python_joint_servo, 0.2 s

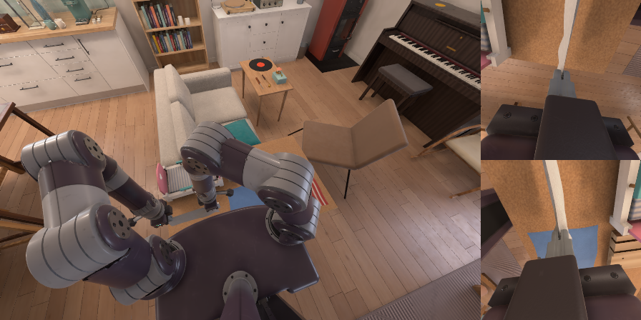R joints -49 24 47 102 1 8 -42, 255 35 178, 0 0 -100, 100 1 0, 2. L joints 14 16 54 118 -2 -8 -101, 254 236 177, -1 -1 -100, -100 -1 1, 2. Torso joints 836. Base. Camera 7 -19 937, 50 -16 -85, -30 -95 0
right.servo_j([-0.853, 0.415, 0.816, 1.776, 0.018, 0.133, -0.740])
right.gripper.move(0.002)
left.servo_j([0.241, 0.280, 0.941, 2.064, -0.035, -0.136, -1.769])
left.gripper.move(0.002)
torso.move(0.836)
base.move(0.000, 0.000, 0.000)

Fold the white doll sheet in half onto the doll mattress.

right.servo_j([-0.840, 0.379, 0.794, 1.797, 0.002, 0.175, -0.739])
right.gripper.move(0.000)
left.servo_j([0.237, 0.235, 0.901, 2.097, -0.045, -0.084, -1.754])
left.gripper.move(0.000)
